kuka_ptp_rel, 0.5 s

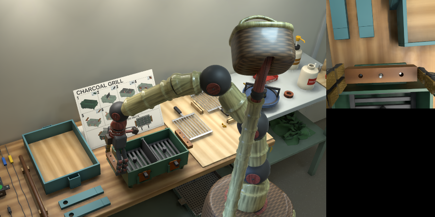R joints -37 11 22 94 6 47 -46, 481 374 943, 2 12 -99, 98 -19 0, 129. Torso joints 126. Base. Camera -554 1023 2216, 59 -52 -62, -63 -77 5

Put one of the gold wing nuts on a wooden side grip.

PTP_REL {A1 0.17, A2 -0.83, A3 -0.86, A4 -0.24, A5 -0.18, A6 2.01, A7 0.12}
GRIP(128.0)
